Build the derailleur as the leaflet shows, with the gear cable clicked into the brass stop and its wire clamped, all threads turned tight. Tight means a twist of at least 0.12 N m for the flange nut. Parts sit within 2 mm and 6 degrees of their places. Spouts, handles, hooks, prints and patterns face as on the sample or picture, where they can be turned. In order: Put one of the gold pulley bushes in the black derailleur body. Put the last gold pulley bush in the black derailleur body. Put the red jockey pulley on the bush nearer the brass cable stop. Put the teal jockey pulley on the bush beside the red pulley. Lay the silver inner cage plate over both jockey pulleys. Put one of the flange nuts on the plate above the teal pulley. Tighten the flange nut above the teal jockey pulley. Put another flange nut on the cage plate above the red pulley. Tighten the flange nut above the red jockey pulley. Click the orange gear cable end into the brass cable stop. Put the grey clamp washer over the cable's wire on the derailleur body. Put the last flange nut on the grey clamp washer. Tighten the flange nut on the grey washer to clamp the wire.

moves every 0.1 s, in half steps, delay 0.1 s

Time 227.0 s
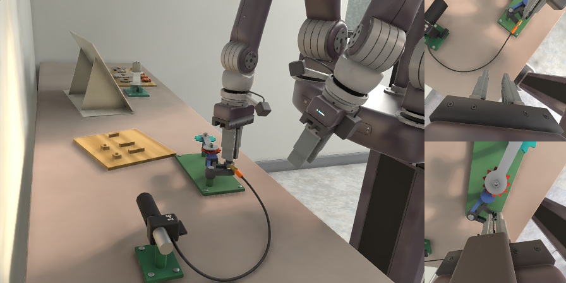C520 R516587467500600500579500562009e537466484 L542565413471592526567500574031e589451417

R501498503500610500500
R501498503498612499500
R501498503498612499500
R501498503500612500500
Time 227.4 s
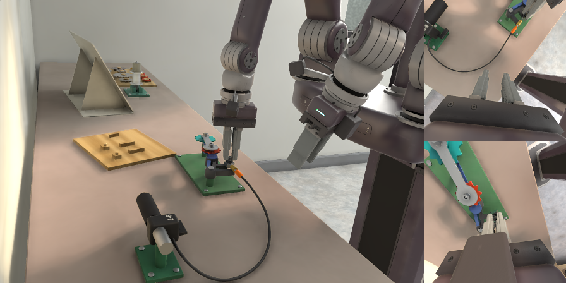C520 R516587467500600499599500486009e537466484 L542565413471592526567500574031e589451417

R501498503500604500500
R501498503500566500500
R501498503500524500500
hold
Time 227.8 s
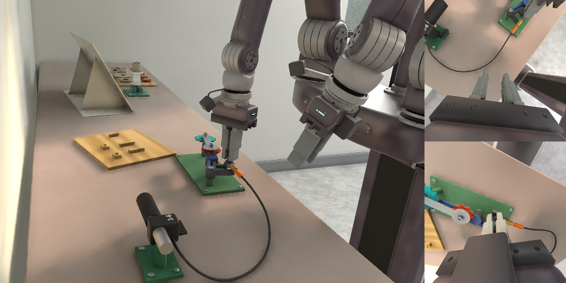C520 R516588467500600500580500440009e537466484 L542565413471592526567500574031e589451417

hold
R501498503500498500510
R501498503500500500509
R501498503500500500500
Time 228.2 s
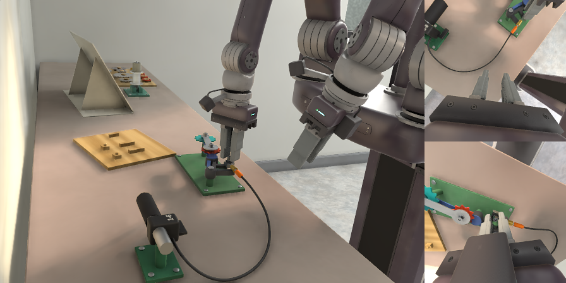C520 R516587467500600500580500440018e537466484 L542565413471592526567500574031e589451417

hold
R502500501500474500500
R502500501500432500500
R502498501500402500500
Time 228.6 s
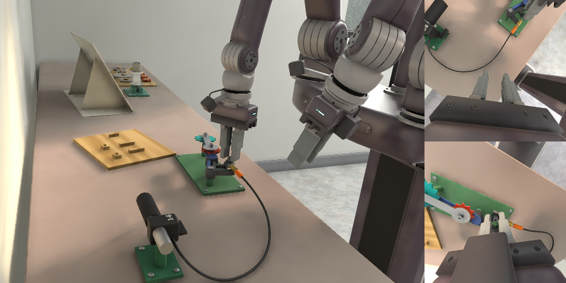C520 R516588467500600500591500460018e537466484 L542565413471592526567500574031e589451417

R502498501500392500500
R502498501500390500500
R502498501499390502500
R501498503499390502500
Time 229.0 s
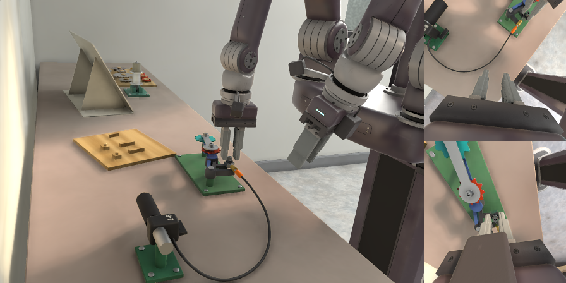C520 R516587467500600500593500537018e537466484 L542565413471592526567500574031e589451417

R501500503502390501500
R502500501502390501500
R502498501500390500500
R502498501500390500500
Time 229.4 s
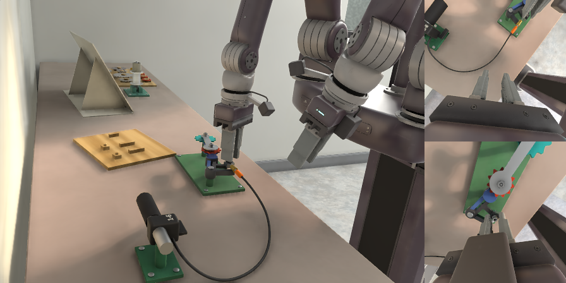C520 R516588467500600500538500592018e537466484 L542565413471592526567500574031e589451417

R501498503500388500500
R501500503500390500500
R499498502499388502500
R500498500499390502500
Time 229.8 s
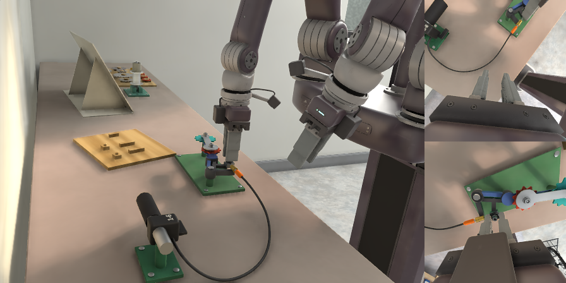C520 R516588467500600500460500592018e537466484 L542565413471592526567500574031e589451417

R502498501502388501500
R502500501502390501500
R502498501499390502500
R502498501499390502500
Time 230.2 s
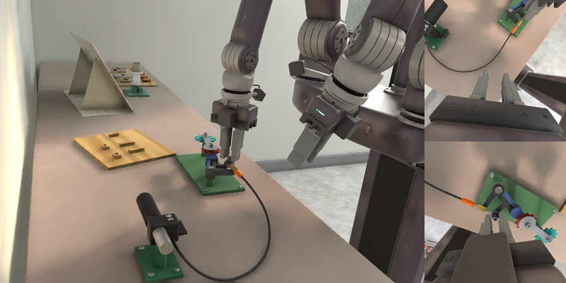C520 R516588467500600500406500534018e537466484 L542565413471592526567500574031e589451417

R501498503500390500500
R499500502502390501500
R500498500501390503500
R502498501499388502500
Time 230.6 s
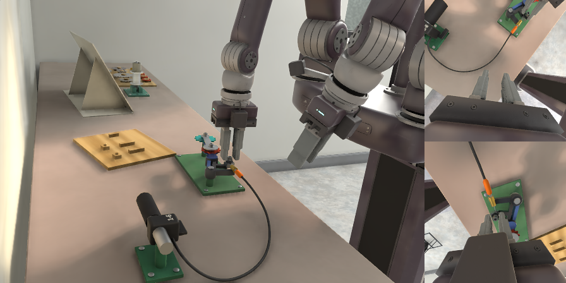C520 R516588467500600500410500455018e537466484 L542565413471592526567500574031e589451417

R502498501500390500500
R501500503500390500500
R501500503499390502500
R502498501499414502500
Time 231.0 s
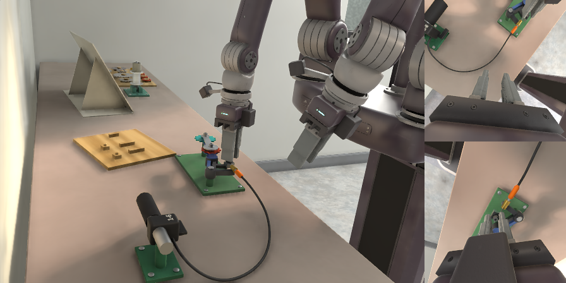C520 R516588467500600500470500405018e537466484 L542565413471592526567500574031e589451417

R502498501500456500500
hold
hold
R500498500500502500482
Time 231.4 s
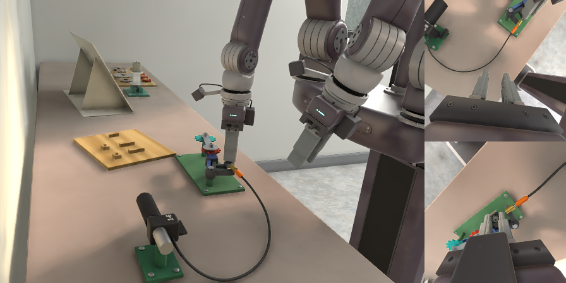C520 R516588467500600500489500401018e537466484 L542565413471592526567500574031e589451417

hold
R501498503
hold
R501498503499524502500
R501498503500566500500
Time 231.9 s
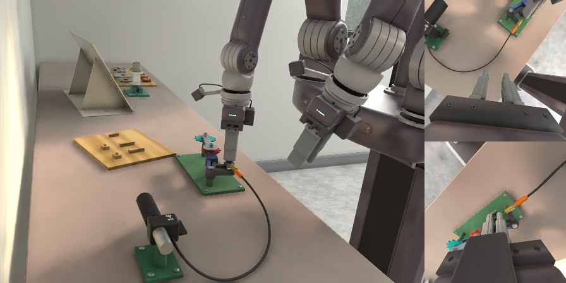C520 R516588467500600500487500401009e537466484 L542565413471592526567500574031e589451417

R501498503500598500500
R501498503500608500500
R501498503500610500500
R501498503500610500500
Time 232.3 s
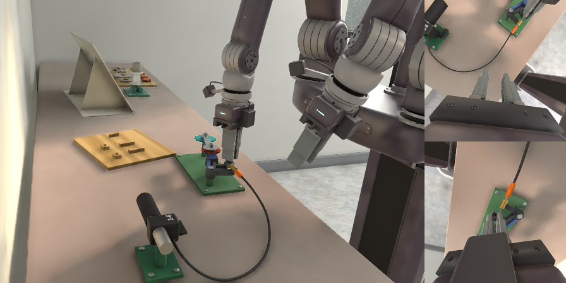C520 R516588467499600500426500432009e537466484 L542565413471592526567500574031e589451417

R501498503499610497500
R501498503499612497500
R501498503500610500500
R501498503500610500500
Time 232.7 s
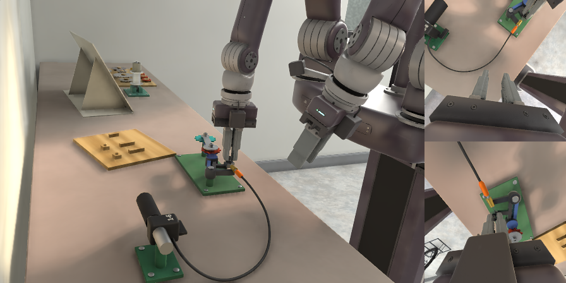C520 R516588467500600500400500506009e537466484 L542565413471592526567500574031e589451417

R501498503500610500500
R501498503498610499500
R501498503498612499500
R501498503499612497500
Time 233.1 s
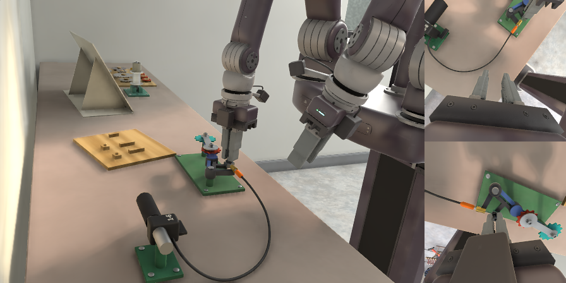C520 R516588467500600500435500576009e537466484 L542565413471592526567500574031e589451417

R501498503499612497500
R501498503500610500500
R501498503500610500500
R501498503500612500500
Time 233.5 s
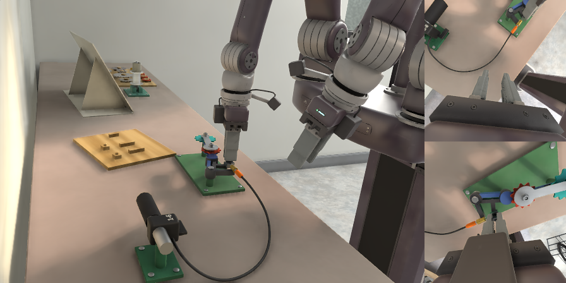C520 R516588467500600500510500600009e537466484 L542565413471592526567500574031e589451417

R501498503498612499500
R501498503498612499500
R501498503500610500500
R501498503500610500500
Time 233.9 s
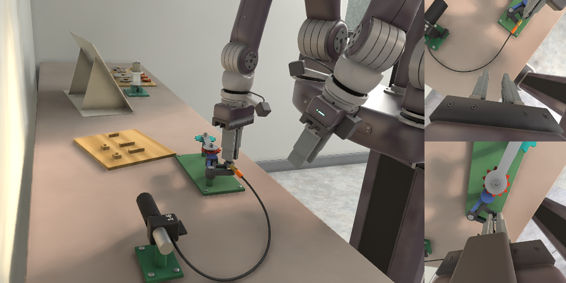C520 R516588467500600500579500561009e537466484 L542565413471592526567500574031e589451417

R501498503500610500500
R501498503498610499500
R501498503498612499500
R501498503501612498500
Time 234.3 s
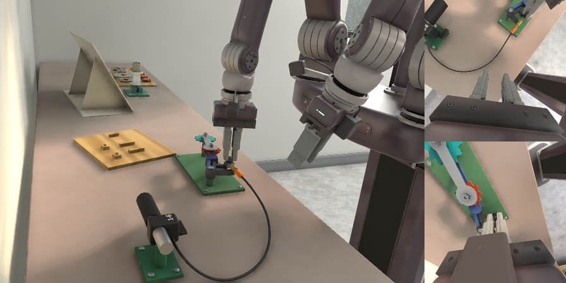C520 R516588467500600500599500486009e537466484 L542565413471592526567500574031e589451417

R501498503501586498500
R501498503500542500500
R501498503500512500500
hold
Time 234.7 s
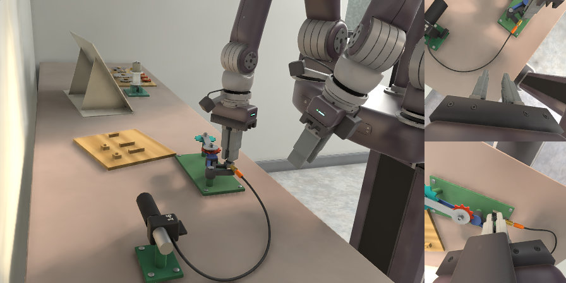C520 R516588467500600500580500441009e537466484 L542565413471592526567500574031e589451417

hold
R501498503500500500510
R501498503500500500509
hold
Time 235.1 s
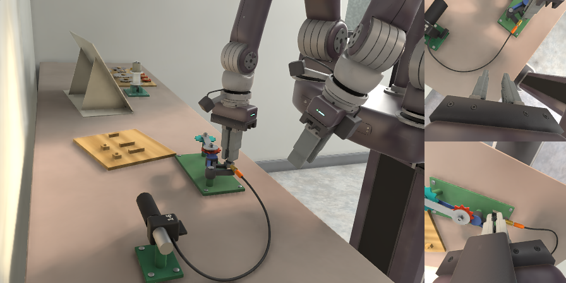C520 R516588467500600500580500440019e537466484 L542565413471592526567500574031e589451417

hold
R502500501500476500500
R502500501499432502500
R502498501499402502500
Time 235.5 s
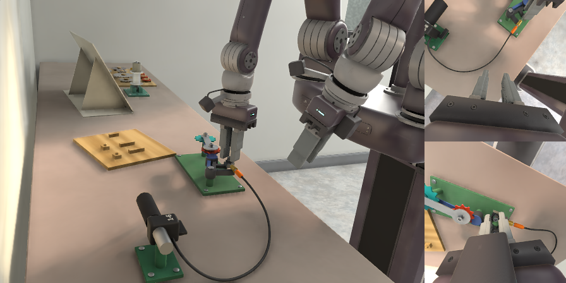C520 R516588467500600500587500451018e537466484 L542565413471592526567500574031e589451417

R502498501500392500500
R502498501500390500500
R501498503500388500500
R501498503501388503500
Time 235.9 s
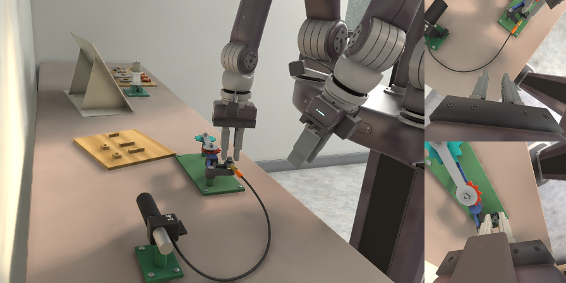C520 R516588467500600500596500527018e537466484 L542565413471592526567500574031e589451417

R501500503501388503500
R502500501500390500500
R502498501500390500500
R500498500500390500500
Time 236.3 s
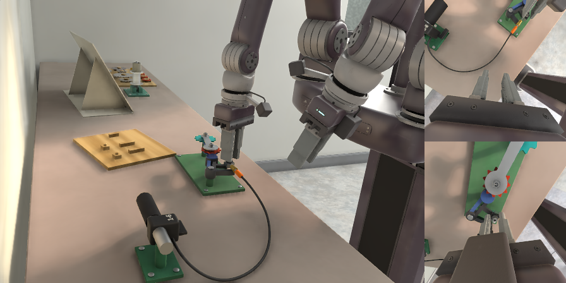C520 R516588467500600500547500588018e537466484 L542565413471592526567500574031e589451417

R502498501502390501500
R502498501502388501500
R501498503500388500500
R501500503500388500500
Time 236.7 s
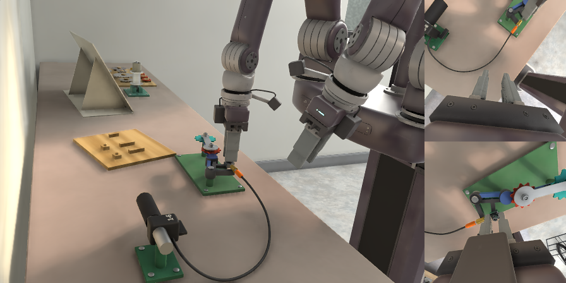C520 R516588467500600501469499595018e537466484 L542565413471592526567500574031e589451417

R501500503500390500500
R502498501499390502500
R500498500499390502500
R502498501502390501500
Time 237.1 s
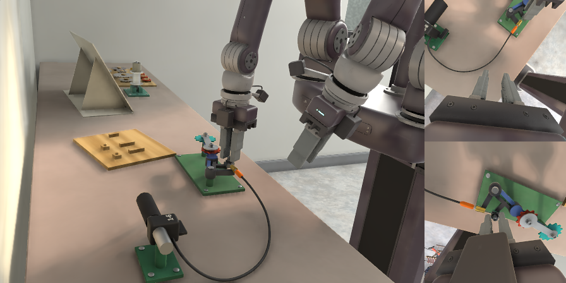C520 R516588467500600500410500543018e537466484 L542565413471592526567500574031e589451417

R502498501502390501500
R502498501499388502500
R501500503499388502500
R501500503500388500500
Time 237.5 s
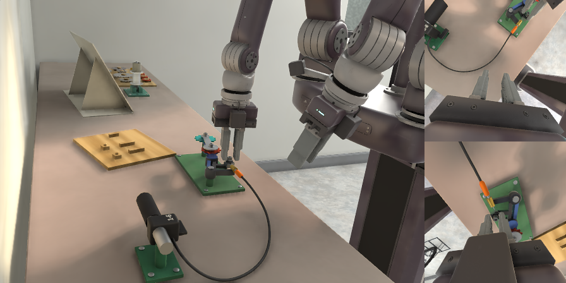C520 R516588467500600500406500465018e537466484 L542565413471592526567500574031e589451417

R500498500502388501500
R500498500499390502500
R502498501499390502500
R501498503500414500500
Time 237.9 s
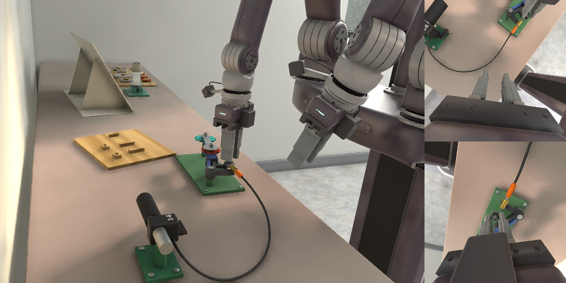C520 R516588467500600500460500408018e537466484 L542565413471592526567500574031e589451417

R501498503500456500500
hold
hold
R502500501500502500482
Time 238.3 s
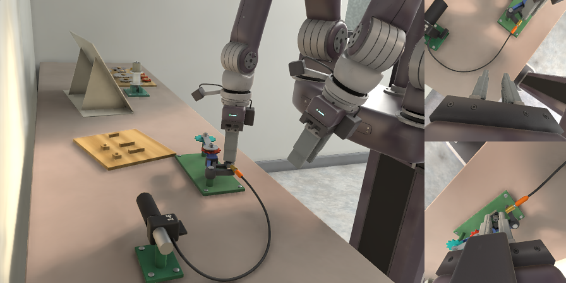C520 R516588467500600500489500401018e537466484 L542565413471592526567500574031e589451417

hold
hold
hold
R501498503500524500500
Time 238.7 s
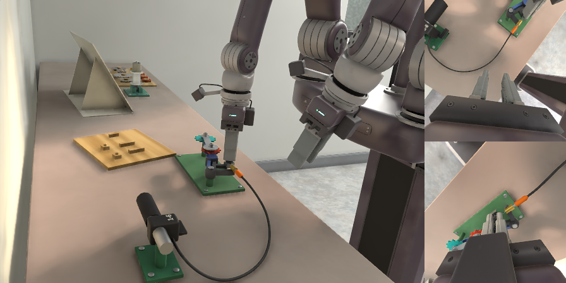C520 R516588467500600500488500401009e537466484 L542565413471592526567500574031e589451417

R501500503500566500500
R501500503500598500500
R501500503500608500500
R501500503500612500500
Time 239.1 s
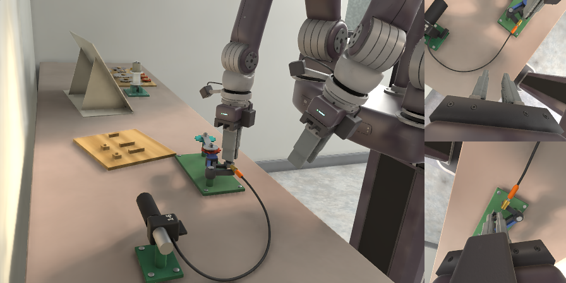C520 R516588467500600500434500425009e537466484 L543565413471592526567500574031e589451417

R501500503498612499500
R501500503498612499500
R501500503499612497500
R501500503501610498500
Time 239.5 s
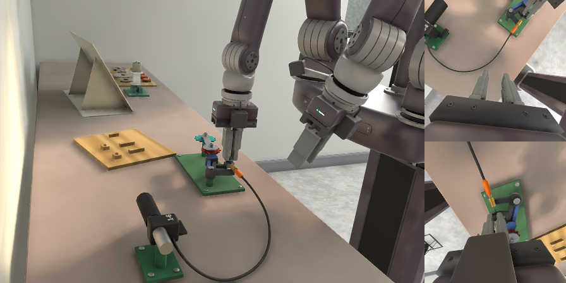C520 R516588467500600500400500496009e537466484 L543565413471592526567500574031e589451417

R501500503501610498500
R501500503500610500500
R501498503498610499500
R501498503498610499500
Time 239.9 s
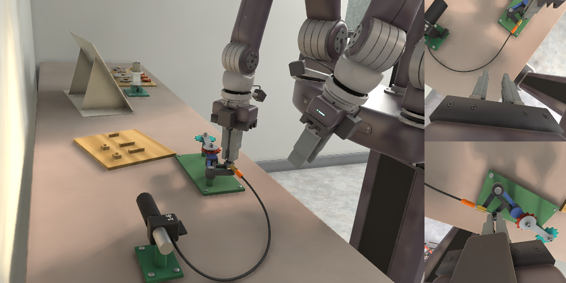C520 R516588467500600500428500569009e537466484 L542565413471592526567500574031e589451417

R501500503498610499500
R501500503501612498500
R501498503499612497500
R501498503498612499500
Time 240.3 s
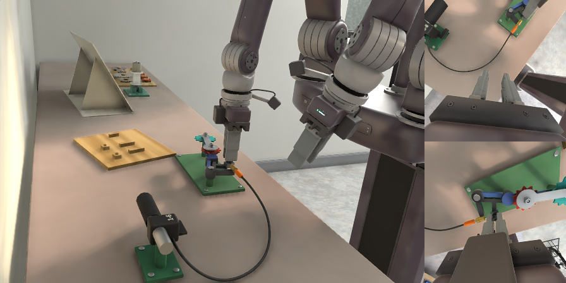C520 R516588467500600500500500600009e537466484 L542565413471592526567500574031e589451417

R501500503500610500500
R501500503500612500500
R501498503500612500500
R501498503500612500500
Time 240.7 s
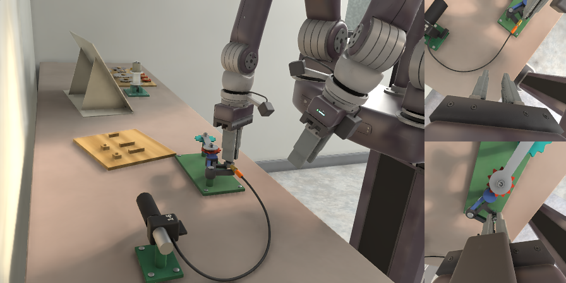C520 R516588467500600500573500569009e537466484 L542565413471592526567500574031e589451417

R501500503500610500500
R501500503498610499500
R501498503498610499500
R501498503500610500500
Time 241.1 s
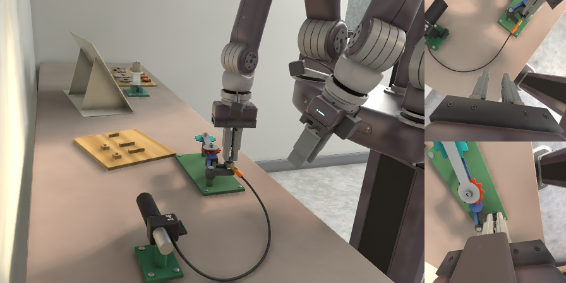C520 R516588467500600500600500496009e537466484 L542565413471592526567500574031e589451417

R501500503500610500500
R501500503500588500500
R501498503500544500500
hold
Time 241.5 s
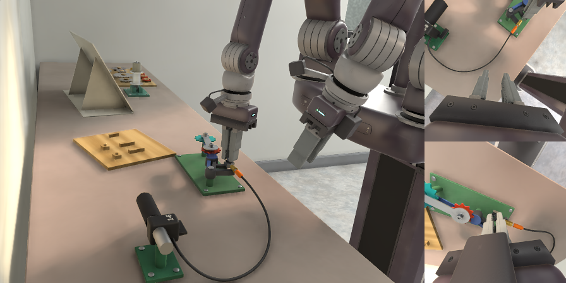C520 R516588467500600500580500441009e537466484 L542565413471592526567500574031e589451417

hold
R501498503500500500510
R501498503500500500509
hold
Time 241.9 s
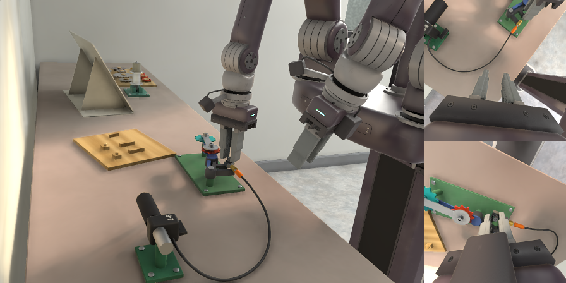C520 R516588467500600500580500440018e537466484 L542565413471592526567500574031e589451417

hold
R502500501500492500500
R502500501500454500500
R502498501500414500500
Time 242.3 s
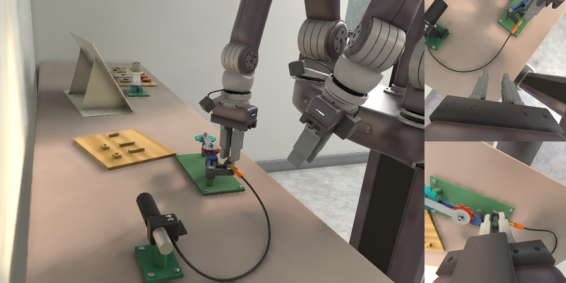C520 R516588467500600500587500451018e536466484 L542565413471592526567500574031e589451417

R502498501500394500500
R501498503500390500500
R501500503500388500500
R502500501499390502500
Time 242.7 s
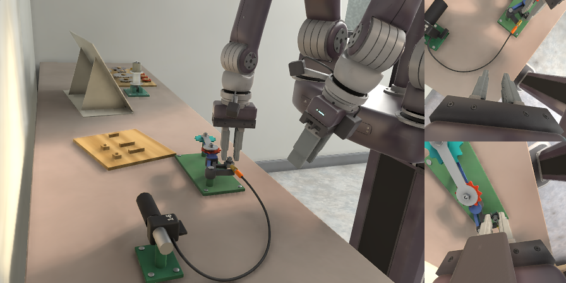C520 R516588467501600500596499528018e536466484 L542565413471592526567500574031e589451417

R502498501499390502500
R502498501500390500500
R501498503502388501500
R501500503502390501500
